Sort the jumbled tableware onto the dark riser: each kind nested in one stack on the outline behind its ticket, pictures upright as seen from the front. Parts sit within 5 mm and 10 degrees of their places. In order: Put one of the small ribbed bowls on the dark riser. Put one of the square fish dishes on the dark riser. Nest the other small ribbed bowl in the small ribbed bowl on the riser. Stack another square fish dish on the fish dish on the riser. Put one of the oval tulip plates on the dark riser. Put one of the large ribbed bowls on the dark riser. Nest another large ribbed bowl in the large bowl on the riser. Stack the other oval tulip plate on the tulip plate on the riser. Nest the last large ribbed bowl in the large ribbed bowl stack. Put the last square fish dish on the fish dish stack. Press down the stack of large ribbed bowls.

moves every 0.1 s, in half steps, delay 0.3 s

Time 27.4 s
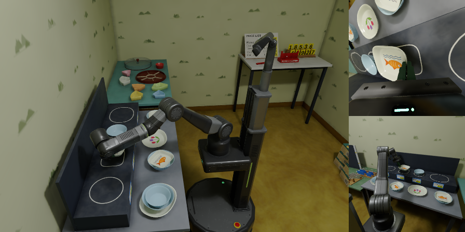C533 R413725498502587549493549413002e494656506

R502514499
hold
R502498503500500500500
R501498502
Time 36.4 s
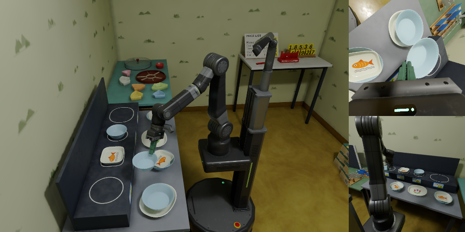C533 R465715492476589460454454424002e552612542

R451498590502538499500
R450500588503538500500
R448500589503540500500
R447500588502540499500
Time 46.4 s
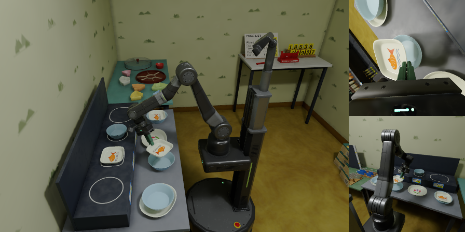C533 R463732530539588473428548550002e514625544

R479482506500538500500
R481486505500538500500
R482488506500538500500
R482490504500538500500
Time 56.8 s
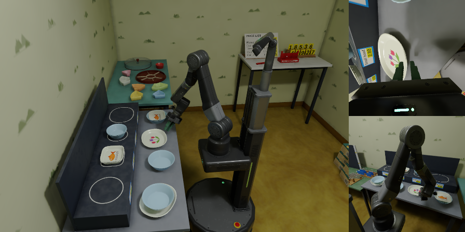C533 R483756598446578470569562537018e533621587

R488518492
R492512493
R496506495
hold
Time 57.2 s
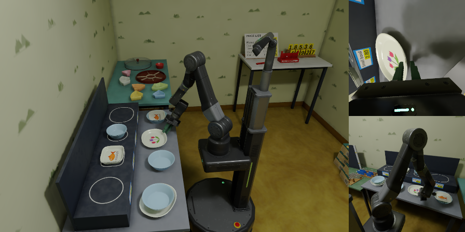C533 R479760596445578470569562537018e529624589

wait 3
R500498497
R501498494
hold
R500500497
hold
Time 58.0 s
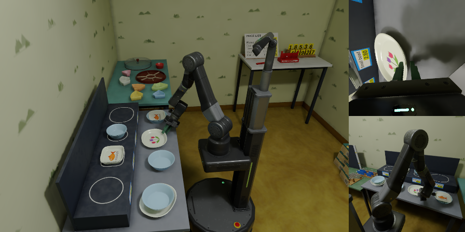C533 R478761595445578470569562537018e527625590

hold
R502498499501500502482
hold
hold
hold
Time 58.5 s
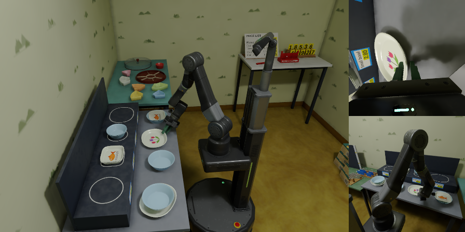C533 R478761595445578470569562537018e527625590

hold
hold
R502488499
R502468499502500499500
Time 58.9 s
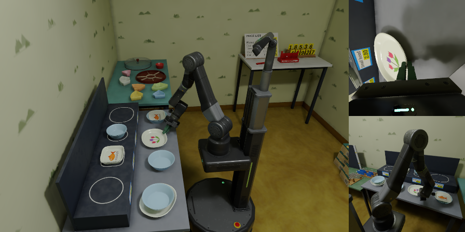C533 R478761595445578471569562537004e527625590

R500442497
R500418497
R495406504
R487402510
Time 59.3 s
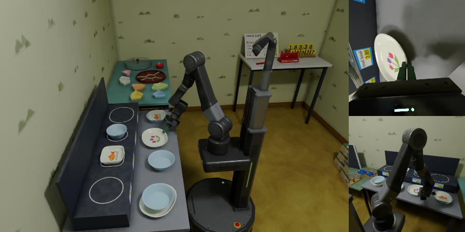C533 R479758595446579471569562537003e529623587

R466418525498502501500
R441442544498504501500
R422466559500504503500
R416482564500504503500
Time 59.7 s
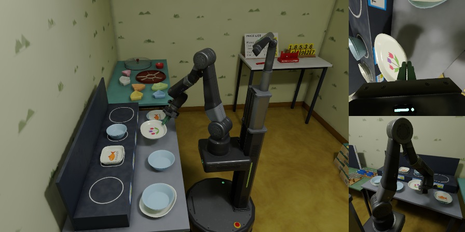C533 R477740596446579471570561537003e543615574

R417492566498504501500
R417496566500506503500
R417498563501506502500
R417498563501506502500
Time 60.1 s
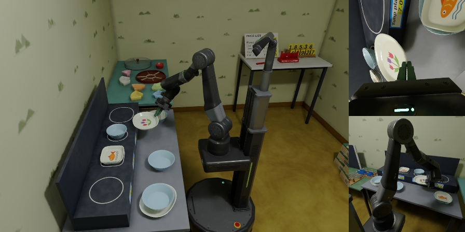C533 R462731608445579472570562535003e539616576

R416498564
R417496566500504503500
R422496562500506503500
R428496557500506503500
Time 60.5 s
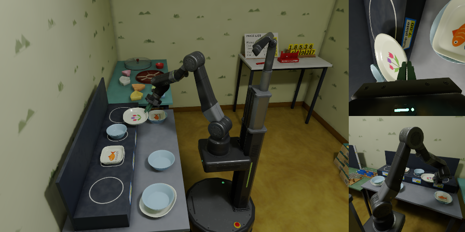C533 R443731622444579475572561533003e526623585

R437496550
R448498541501502502500
R466498527501504502500
R483496511500502503500
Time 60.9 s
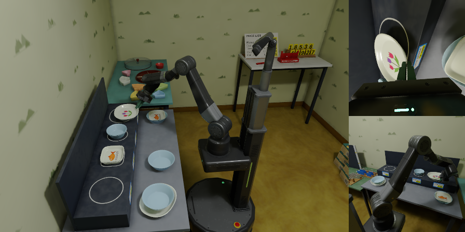C533 R426731635443579476573562530003e515633593

hold
R502496499
hold
hold
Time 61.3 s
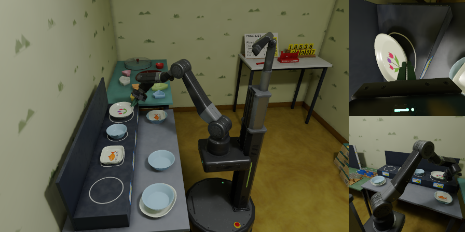C533 R417731642443579477573562529003e509639597

R500510497498504501500
R498522494497506500500
R499522493
R500514497
R502508499
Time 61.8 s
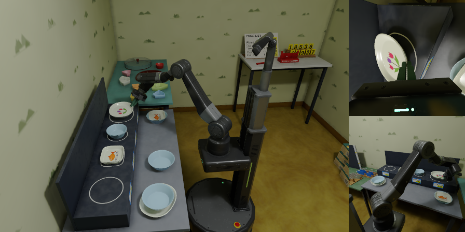C533 R417732642442578478573562528003e509639597

R503506498
R503502498
hold
hold
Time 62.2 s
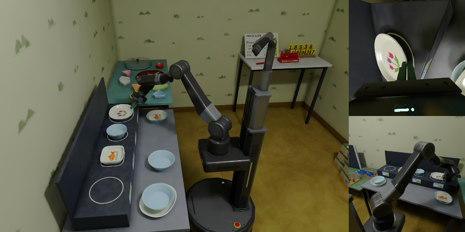C533 R416736641442579478574562526003e507640598

R502500499500500500516
hold
hold
hold
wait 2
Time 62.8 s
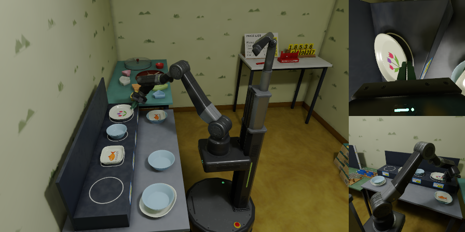C533 R417736641442578478574562526003e507641598

R510488500
R521474504
R527464502502498499500
R527466489502494499500
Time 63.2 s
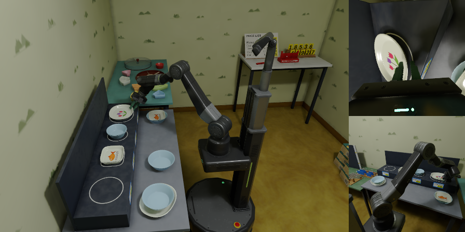C533 R417737641442578478574562526019e507641598

R531480465502488499500
R540498438502478499500
R548512416503470498500
R552516405503468498500
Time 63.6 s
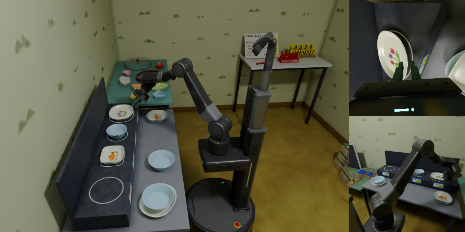C533 R422730640443579476573561529019e511637596

R553516402503466498500
R554518401503466498500
R555520403503466498500
R555518403503464498500
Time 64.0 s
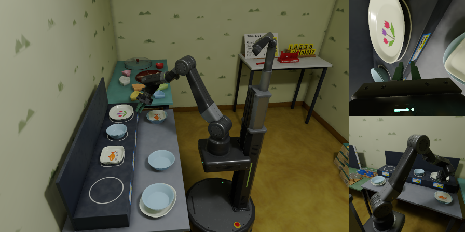C533 R432733622450580467566560545019e516631590

R555518403503464498500
R554518404503466498500
R554518404503466498500
R557518404503466498500
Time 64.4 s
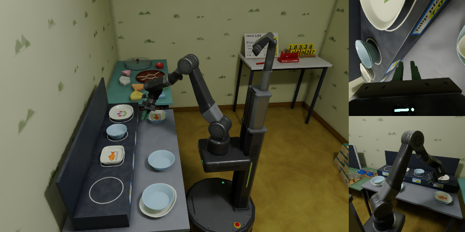C533 R444737602461582457553557563019e519626583

R557518404503466498500
R555518405503466498500
R555518405503466498500
R555518405503466498500
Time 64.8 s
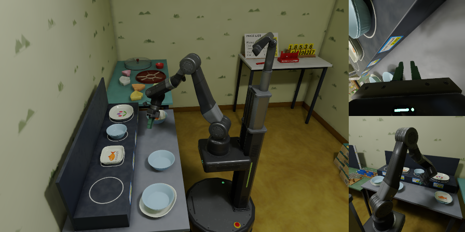C533 R456742581474584452536555576019e522623575

R553518409503466498500
R549516417503470498500
R544514430503474498500
R535512441502478499500
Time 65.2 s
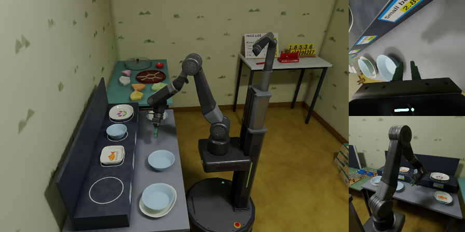C533 R468746561488585449516552584019e524620566

R526508459499484498500
R512502480
R505500493
hold
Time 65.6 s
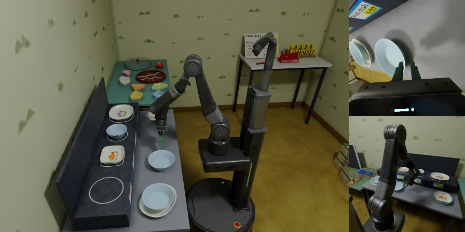C533 R476749547499586450501550586019e524619559

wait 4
R501500502
hold
hold
hold
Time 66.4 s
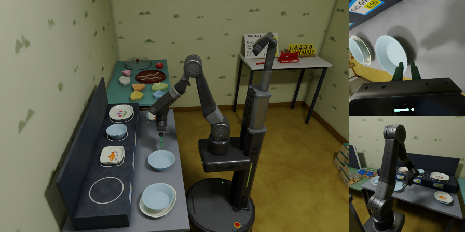C533 R477749545500586449500551586019e524619558

R502510493
R503522488503500500500
R502528483
R500524484500500500500
R501520489
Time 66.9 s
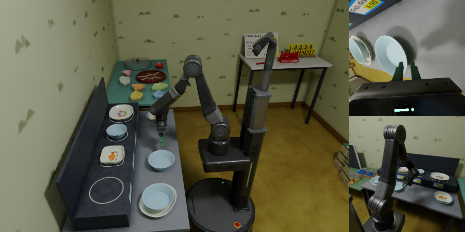C533 R477750545500586449500551586019e523620558

R501514492
R502506496
hold
hold
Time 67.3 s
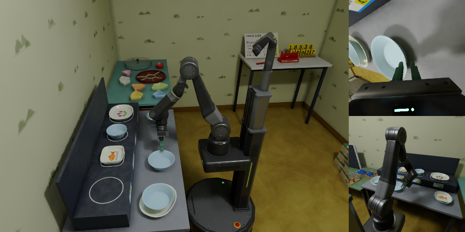C533 R477756542500586450500550586019e519622557

R502500499500500500481
hold
hold
hold
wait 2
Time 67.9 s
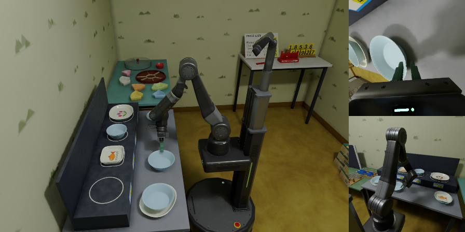C533 R477757541500586450500550586019e518623556

R503488500
R503466500
R502440499
R500420497
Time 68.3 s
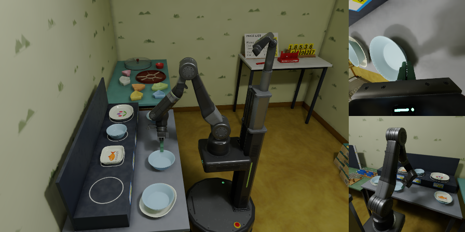C533 R477757541500586450500550586002e518623556

R493412488498502501500
R475412469498504501500
R457426450500506500500
R442446433499508498500
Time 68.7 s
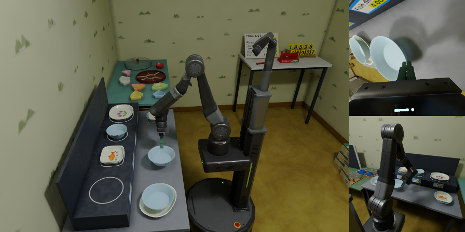C533 R477746541500587450500550587002e529617555

R435464424497508500500
R431476419498508501500
R431486419498510501500
R431494419498510501500
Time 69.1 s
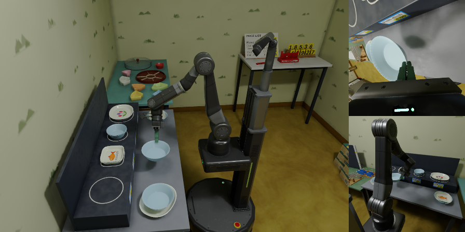C533 R471731533498587450503550587002e537614551

R430498418498510501500
R430498418498510501500
R429498421498510501500
R429500421498510501500
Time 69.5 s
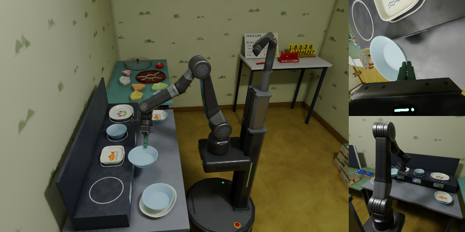C533 R454726514495587450510550586002e530617545

R431500419498508501500
R431500419498508501500
R434498423498510501500
R437498430498510501500
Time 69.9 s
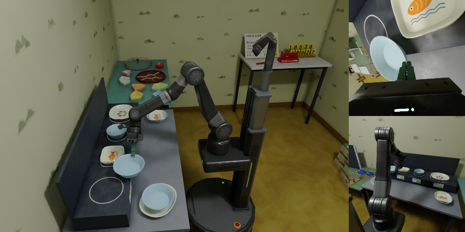C533 R438726496491587451516550585002e520623537

R444498439498508501500
R456500451498506501500
R471500467
R486498486
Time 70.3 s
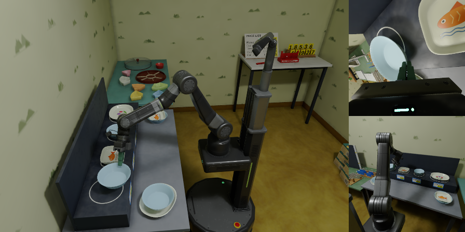C533 R426726480489587452521550584002e511630527

R496498498
hold
R501498502
hold
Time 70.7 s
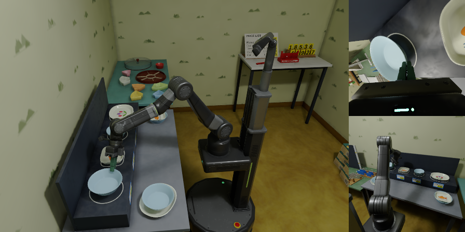C533 R417727470487587452524550583002e506635523

hold
hold
hold
R502496503
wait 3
R498510501
R498520501500500500500
R498520501
R501514502
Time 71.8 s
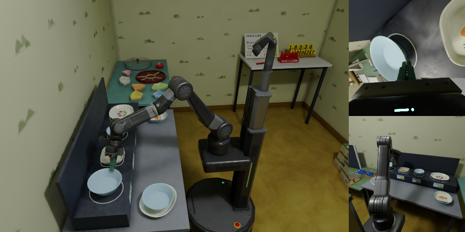C533 R417727471486586452524550583002e506635523

R503510500
R501506502
R501502502
hold
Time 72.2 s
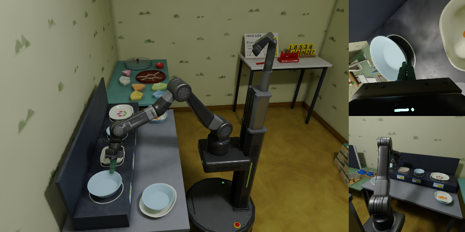C533 R416731471487587452524550583002e504637522

hold
R501500502503500500516
hold
hold
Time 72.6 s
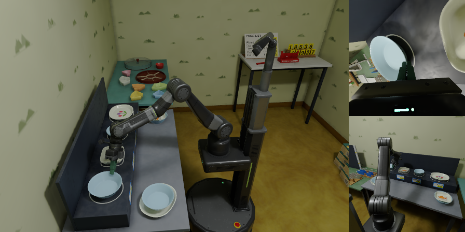C533 R416732470487586452524550583002e504637522

hold
hold
hold
R505488506
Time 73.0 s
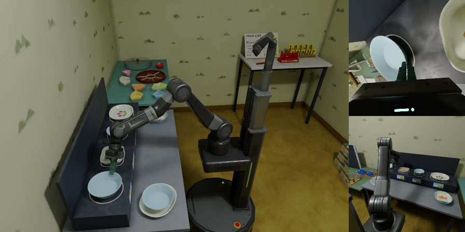C533 R416732471487587452524549584014e504637522

R507470515
R509456521
R511454517
R527468509498492501500
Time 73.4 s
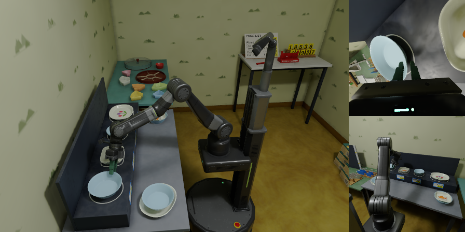C533 R417731471487587453524549584018e504637522

R555492502500480500500
R580512501500472500500
R593526498499468498500
R597534500499466498500
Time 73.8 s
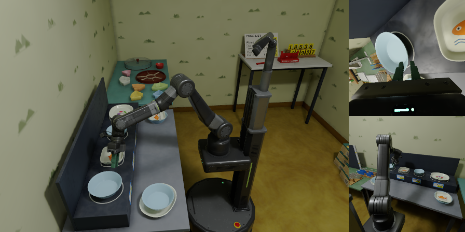C533 R421723474488587452520550584018e509632525

R595538501500466500500
R594540500500466500500
R594544500500466500500
R587544500500470500500
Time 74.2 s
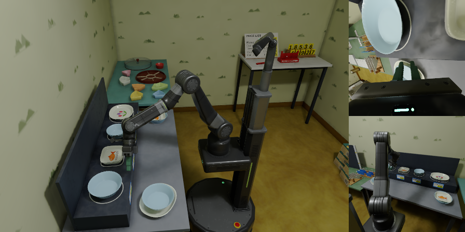C533 R441730474500587450499550587018e515628526

R575544502500474500500
R561544500499478498500
R545542502500484497500
R527530502502490499500
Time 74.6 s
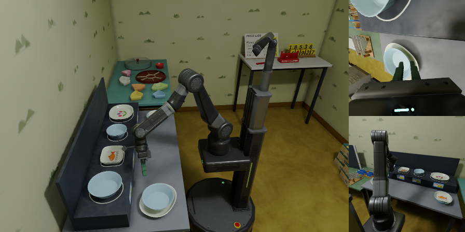C533 R460739474511587451479550584018e519626525

R511514501
R504504502
hold
hold
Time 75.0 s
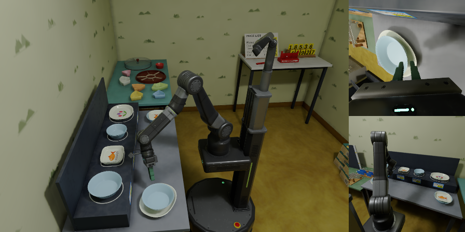C533 R467747474517587453471550582018e518627523

hold
R506512495
R510524490
R507528487
R506522488498500501500
R505518491
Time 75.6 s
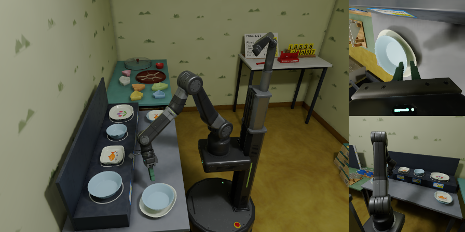C533 R468749473517587453471550582018e517628522

R505514493
hold
R503500500
hold
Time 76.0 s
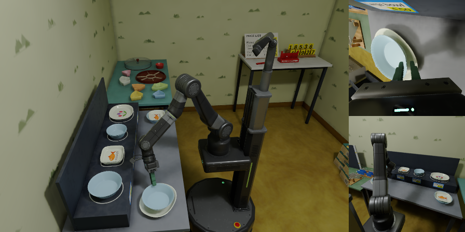C533 R469754470517586453470550581018e515630519

hold
R501498502500500500482
hold
hold
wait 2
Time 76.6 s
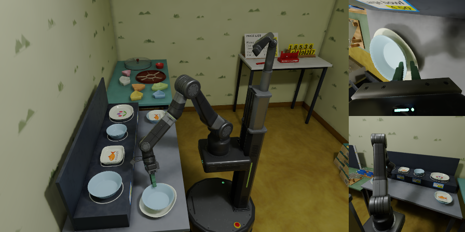C533 R469755470517586453470550581018e515631518

hold
R501486502
R501466502
R503440500
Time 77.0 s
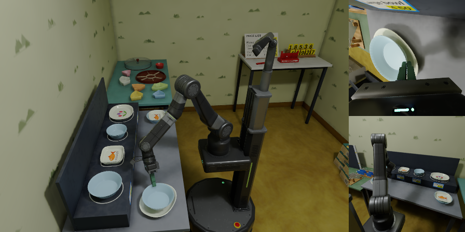C533 R469755470517586453471550581002e515631518

R503420500
R501406502
R501398502
R490398503499504498500
